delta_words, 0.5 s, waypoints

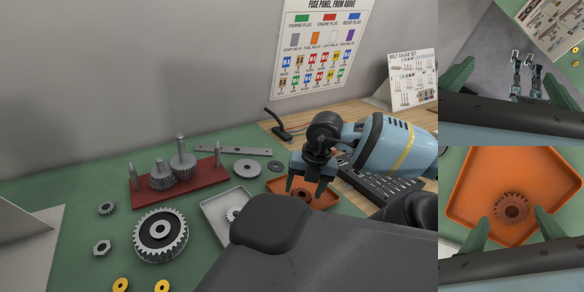R 245 453 408, 0 100 1, 95 0 -30, 72. L -414 95 -107, 0 100 0, 59 0 81, 110. Base. Head -54 36. Camera 493, 0 58 81, 100 0 0

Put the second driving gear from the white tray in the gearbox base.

R left 136 up 24 near 46 cw 33 tipleft 1 L right 0 B500500500 E500500
